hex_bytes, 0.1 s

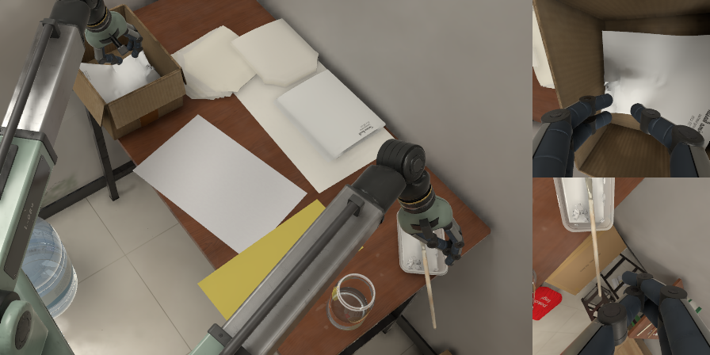R 397 973 468, 50 82 -26, 86 -50 6, 0, tips 0 27 140, 12 9 148, -12 10 149. L -243 1035 975, 22 94 28, -78 34 -53, 21, tips 0 20 146, 12 -18 146, -12 -18 146. Camera 1155, 7 84 53, 100 -8 0

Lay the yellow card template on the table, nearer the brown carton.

800800800800800800FFF80080080080080080080080080085B7E17238328017F8D62800800800800800800800800800
